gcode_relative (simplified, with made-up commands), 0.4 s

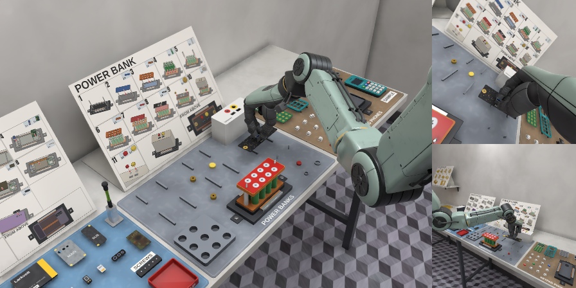R 654 -180 902, 0 0 -100, 99 16 0, 0, tips 19 46 149, 31 65 151, 8 66 150, -13 50 71. Base. Camera -53 497 1665, 62 -46 -64, -62 -79 -3

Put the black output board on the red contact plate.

G91 G1 X-63.4 Y53.5 Z30.3 A0.0 B0.0 C0.0 S0.0
M100 (ring) 0.0 2.1 -2.5
